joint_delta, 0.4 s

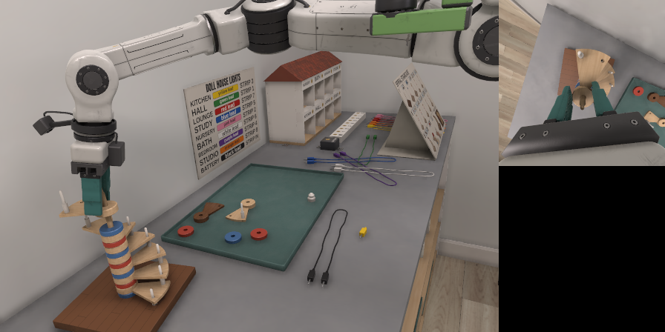R joints 2 99 -107 58 -77 69 18, 911 326 226, 17 12 -98, 59 -81 0, 38. Torso joints 407. Base. Camera 351 672 509, 51 -77 -38, -85 -51 -10

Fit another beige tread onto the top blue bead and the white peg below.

R500497498500496495500492 B500500500
